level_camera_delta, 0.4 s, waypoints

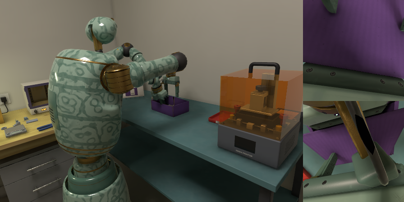R 111 323 1225, 0 100 0, -61 0 79, 90. L 55 390 1190, 29 93 22, 61 0 -79, 0. Base. Camera 435, -2 28 96, 100 7 0

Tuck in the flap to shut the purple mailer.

R500507501499500500500 L498490499500500500501 B500500500
